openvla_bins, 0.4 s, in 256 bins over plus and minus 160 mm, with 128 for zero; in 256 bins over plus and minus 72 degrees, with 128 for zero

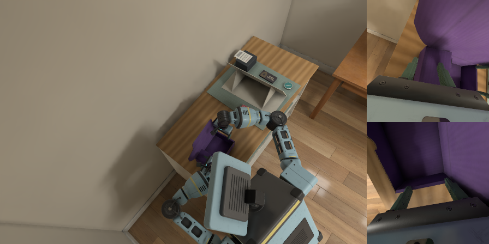R 255 78 1578, 11 48 87, -80 -48 37, 83. L 123 245 1508, -29 -14 95, 52 -85 4, 50. Base. Camera 1562, -16 -43 -89

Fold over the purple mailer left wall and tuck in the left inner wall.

128 128 128 128 128 128 194 130 128 133 130 129 127 116 128 128 128
